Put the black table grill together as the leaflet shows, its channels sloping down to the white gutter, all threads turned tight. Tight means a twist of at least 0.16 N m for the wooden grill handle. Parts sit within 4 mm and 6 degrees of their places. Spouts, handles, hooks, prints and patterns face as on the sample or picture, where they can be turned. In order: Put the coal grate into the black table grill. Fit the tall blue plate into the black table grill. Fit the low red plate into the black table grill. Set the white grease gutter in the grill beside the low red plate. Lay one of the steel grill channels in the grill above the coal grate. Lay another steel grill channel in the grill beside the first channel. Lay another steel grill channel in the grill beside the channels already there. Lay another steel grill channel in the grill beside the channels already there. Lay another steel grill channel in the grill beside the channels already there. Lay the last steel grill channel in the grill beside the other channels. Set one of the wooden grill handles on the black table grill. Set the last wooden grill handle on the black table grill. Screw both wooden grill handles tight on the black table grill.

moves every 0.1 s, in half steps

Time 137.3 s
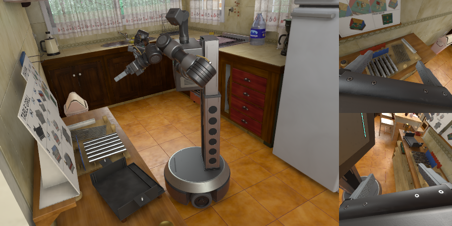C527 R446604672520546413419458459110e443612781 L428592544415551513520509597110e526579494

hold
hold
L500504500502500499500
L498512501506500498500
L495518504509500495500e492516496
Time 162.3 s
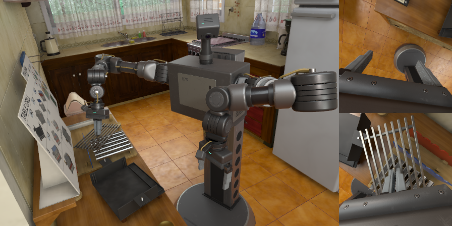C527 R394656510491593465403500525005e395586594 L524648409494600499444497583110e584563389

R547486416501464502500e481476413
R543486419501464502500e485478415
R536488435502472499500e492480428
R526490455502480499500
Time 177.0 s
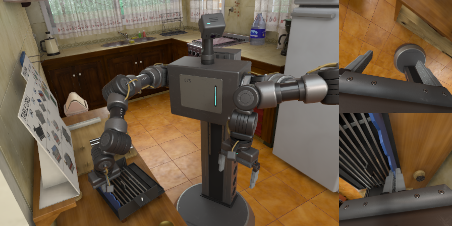C527 R418674432479594526422500438008e441583470 L543648407494600498432497573110e606563396

hold
hold
hold
R500490500
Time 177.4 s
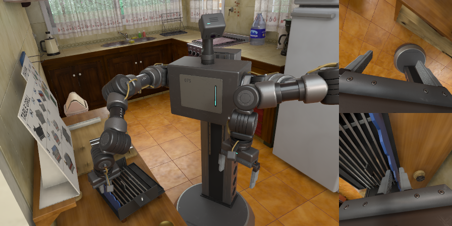C527 R418674432479594526422500438020e441583470 L543648407494600498432497573110e606563396

R500470500
R500452503499500498506
R499444506495500496500
R496448511488502494500
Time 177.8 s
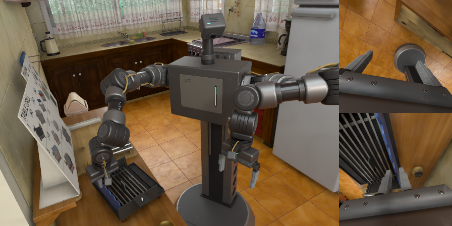C527 R418666432480595524422500438021e439576473 L543648407494600498432497573110e606563396

R492460516475504491500
R491474517469504489500
R489486519465504487500
R489498519463504488500
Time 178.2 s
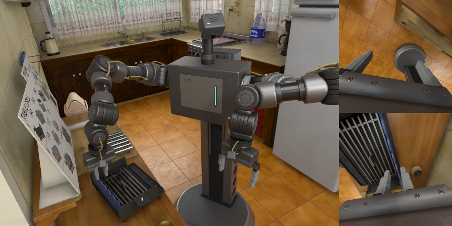C527 R416660435487599505420493440026e421566489 L543648407494600498432497573110e606563396

R489502519463504488500
R489506519465504487500
R485508519465504487500
R481510522465504487500
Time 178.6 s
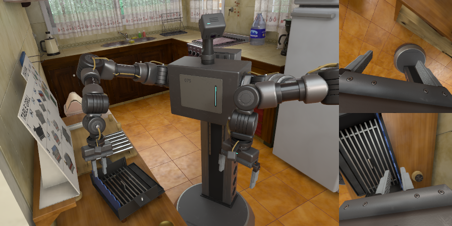C527 R413661439496598479417485446026e403568509 L543648407494600498432497573110e606563396

R481510522465504487500
R480512523465504487500
R477512526465504484500
R472514529467502483500
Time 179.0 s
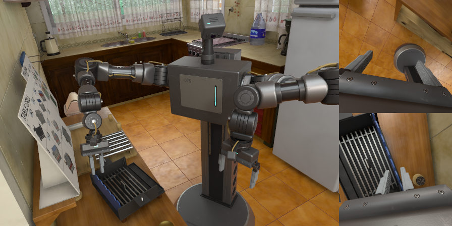C527 R409663444504589455414480453026e391578531 L543648407494600498432497573110e606563396

R468514534467502480500
R461514545469500479500
R454512555470500478500
R448510567471498479500
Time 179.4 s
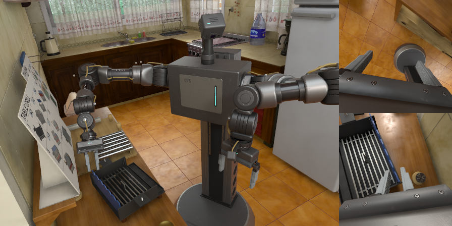C527 R401666453516575436411483458026e386591556 L543648407494600498432497573110e606563396

R447508579474498480500e508536615
R445508586478498484500e515530605
R446508587481498489500e519528594
R443506590481498492500e522524587
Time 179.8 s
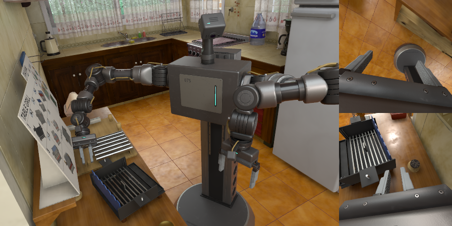C527 R389668471525561425410487459026e389598579 L543648407494600498432497573110e606563396

R440502586482498493500
R439502588484500495500
R439500585482500496500
R438500583481500495500
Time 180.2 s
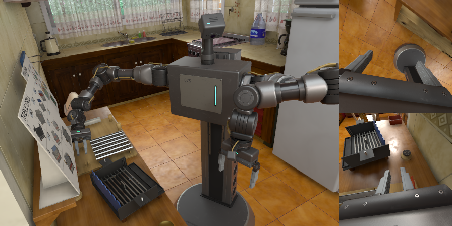C527 R376668489527550418409485461026e393601593 L543648407494600498432497573110e606563396

R436498584482500493500
R437498582482500493500
R440498579481500495500
R448500570484500495500
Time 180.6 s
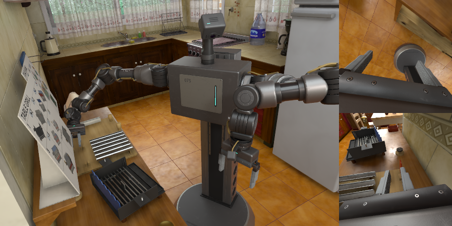C527 R363667507529537412409484463026e396604597 L543648407494600498432497573110e606563396

R463502551488500494500
R476502528491500495500
R483502521492498496500
R483500521492498496500
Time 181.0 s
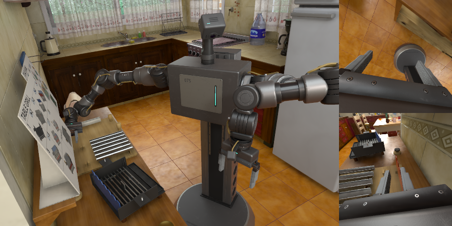C527 R356668516531530410408484463026e394611593 L543648407494600498432497573110e606563396

R483502521494498495500
R483504523494500495500
R479506521494498492500
R471510522496496485500e511584459
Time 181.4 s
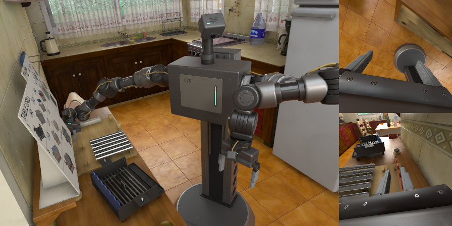C527 R352669521534525409408486462026e396624589 L543648407494600498432497573110e606563396

R470514523497494482500
R471516522498494481500
R479518516501492482500e487526411
R488504507501492484500e483506412
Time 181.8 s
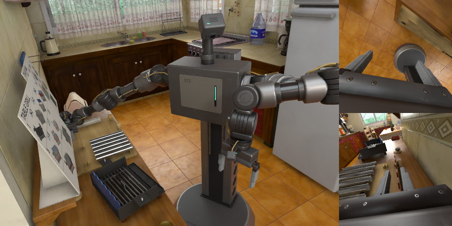C527 R346673526541519411409498458026e396637574 L543648407494600498432497573110e606563396

R494490499e487498444
hold
hold
hold
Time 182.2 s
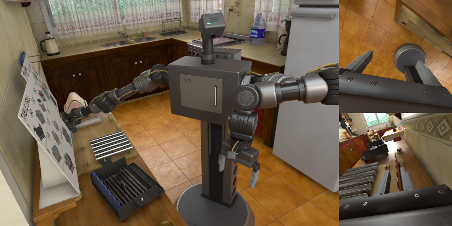C527 R346672526543518411410501456026e394636568 L543648407494600498432497573110e605563396

hold
hold
hold
R499498498
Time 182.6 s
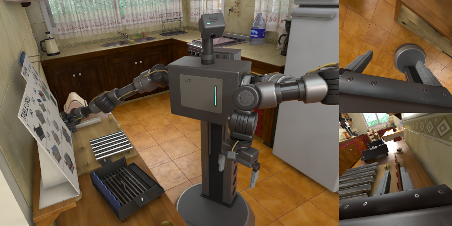C527 R346672526543518412410501456026e394636567 L543648407494600498432497573110e606563396

hold
hold
R502502499
R504510495508498504500e502492526
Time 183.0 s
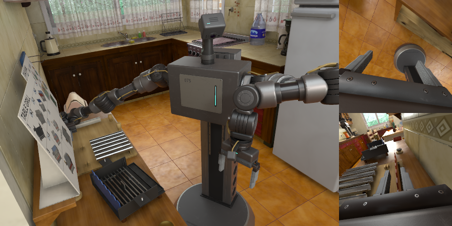C527 R345672526543519412410501456026e394636567 L543648407494600498432497573110e606563396

R507518490517498509500e502482552
R509526485524500514500e500472556
R511530484527500515500
R509526485524500512500
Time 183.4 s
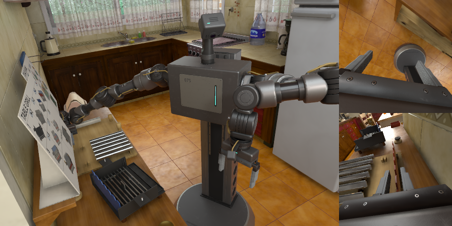C527 R347678523541538417410500455026e394631576 L543647407494600498432497573110e606563396

R507518490517502509500
hold
R500502500503500500500
hold
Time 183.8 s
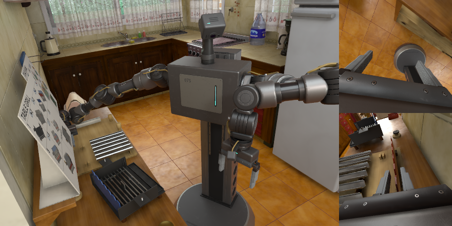C527 R348679522540544419410500456026e393628577 L543648407494600498432497573110e605563396

R500500500500500500474
hold
hold
hold
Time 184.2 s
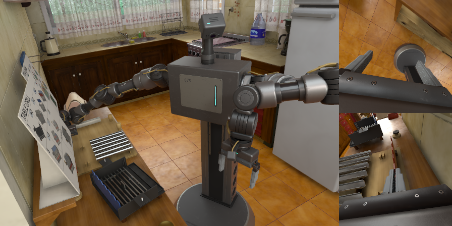C527 R348679522539544419410500456004e393628577 L543648407494600498432497573110e605563396

hold
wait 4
R502488499495500496500
R502476499489500496500
R502468499485500494500
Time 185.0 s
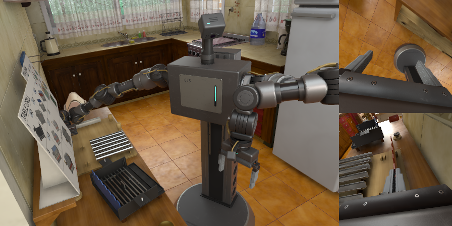C527 R348677522540540418410500456004e393628578 L543648407494600498432497573110e605563396

R504464499484500492500
R514464505483500491500
R523468507480500490500
R535472506483500491500
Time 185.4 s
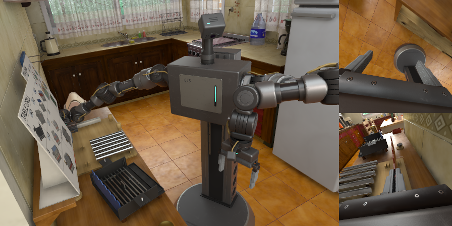C527 R350671522542527414410500456004e395628584 L543648407494600498432497573110e605563396

R541478501485500491500
R551478494488500494500
R562476485489498496500
R577468469493496498500
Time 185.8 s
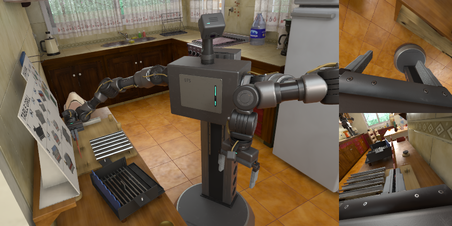C527 R361667521543518412410501456004e397623594 L543648407494600498432497573110e605563396

R587464456496494498500
R591462450498494501500
R593466446502492503500
R593468444505492504500
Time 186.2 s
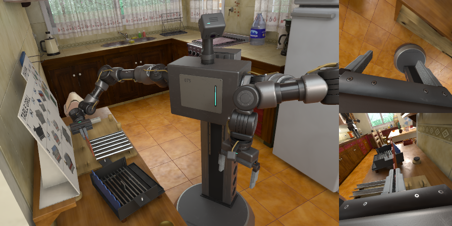C527 R379660511547518414412500452004e398605602 L543648407494600498432497573110e605563396

R591470445505490504500
R590472440505490504500
R588476437506492505500
R588480434506492505500
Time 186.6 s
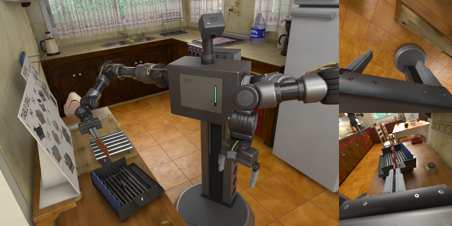C527 R398655498551525418415500447004e399601604 L543648407494600498432497573110e605563396

R588484434506492505500
R586486434506492505500
R586488434508492507500
R587490433509492505500
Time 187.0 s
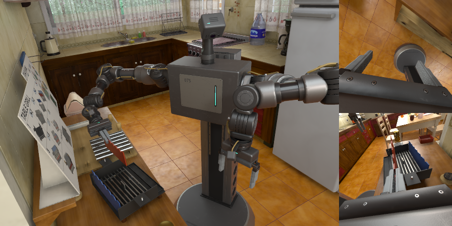C527 R416652484554534423418499443004e396604598 L543648407494600498432497573110e605563396

R586492434508492504500
R584496433506492505500
R581500435506494505500
R568502448505494504500
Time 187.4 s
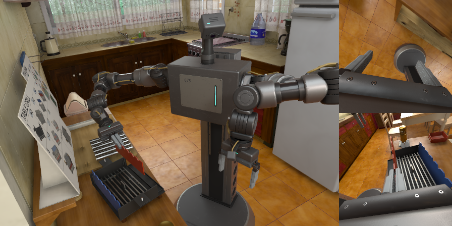C527 R434652470555541428421499439004e391612584 L543648407494600498432497573110e605563396

R549502465504496502500
R525500483
hold
R500498500
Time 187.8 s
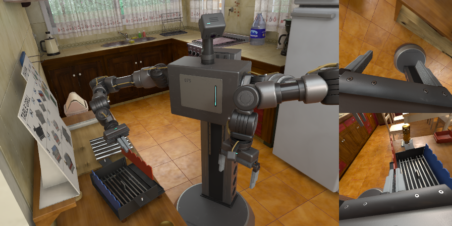C527 R441652466556544430422500438004e389615576 L543648407494600498432497573110e605563396

hold
hold
R502504499501500502500
R502512499502500503500
